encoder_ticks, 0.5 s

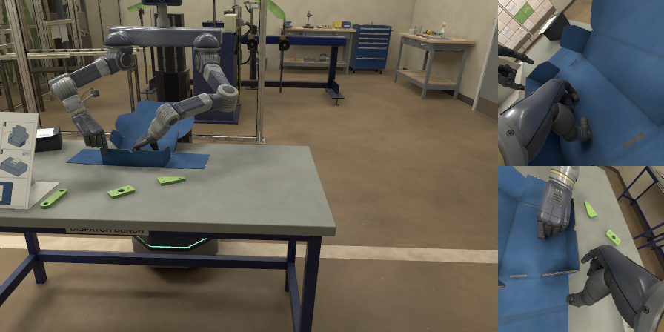R joints 34 74 -72 62 88 -77 -32, 580 -160 76, -19 -7 -98, 53 83 -16, 51, tips 15 2 125, 15 92 126, 6 44 75, -10 40 66, -21 39 60. L joints 19 68 -82 58 102 -72 -68, 510 8 -3, -5 1 -100, 19 98 0, 23, tips 18 -21 105, 17 -73 106, 6 -44 72, -10 -41 64, -22 -40 58. Torso joints 496. Base. Camera 1939 433 601, -92 -1 -40, -2 100 2
2437,2892,1224,2753,3052,1170,1685,51,15,2,125,15,92,126,6,44,75,-10,40,66,-21,39,60,2259,2819,1119,2713,3207,1231,1277,23,18,-21,105,17,-73,106,6,-44,72,-10,-41,64,-22,-40,58,496,0,0,2048

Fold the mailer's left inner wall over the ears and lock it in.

2512,2876,1224,2801,3037,1218,1607,31,16,16,107,14,81,113,6,44,75,-10,41,66,-21,39,60,2254,2800,1118,2692,3212,1236,1252,25,17,-19,106,16,-75,107,6,-44,72,-10,-41,65,-21,-40,58,496,0,0,2048
